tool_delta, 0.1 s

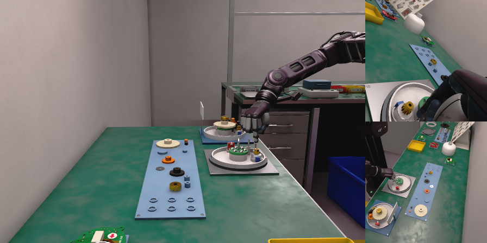R 213 264 835, -5 97 -22, -77 -18 -61, 0, tips 18 37 68, 14 42 105, 5 36 63, -8 34 56, -19 33 50. Base. Camera 332, 0 24 97, 100 1 0

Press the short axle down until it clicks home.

R509510498502502487500t501500500i500499499m500500501r500500500l500500500 B500500500
